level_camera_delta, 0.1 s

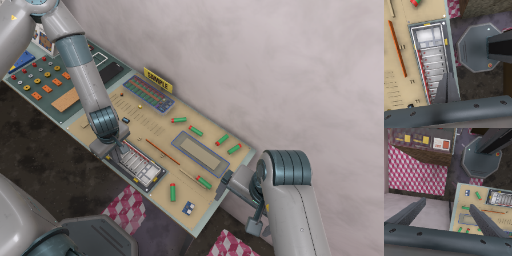R 185 646 169, 0 100 0, -80 0 60, 128. L -192 900 419, 0 100 0, -61 0 -80, 1. Base. Camera 949, 8 84 53, 100 -9 0

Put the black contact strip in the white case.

L499504500500500500499 B500500500
